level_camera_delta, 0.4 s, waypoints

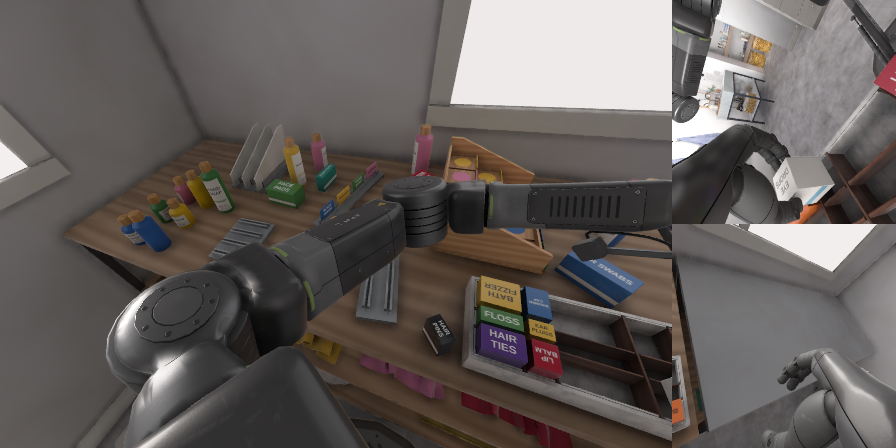R 569 215 -66, -1 100 0, 95 0 32, 56, tips 15 11 124, 24 82 125, 6 82 125, -10 40 66, -21 39 59. L 412 383 66, 46 87 -19, 38 1 93, 36, tips 15 -21 124, 24 -72 125, 6 -72 125, -10 -43 56, -22 -42 51. Base. Head 52 40. Camera 497, -7 70 71, 99 10 0

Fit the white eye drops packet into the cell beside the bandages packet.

R500500500500500500500t500500500i500500500m500500500r500500500l500500499 L500504501500500500485t501490498i499506499m500504498r500500500l501500501 B500500500 E499500
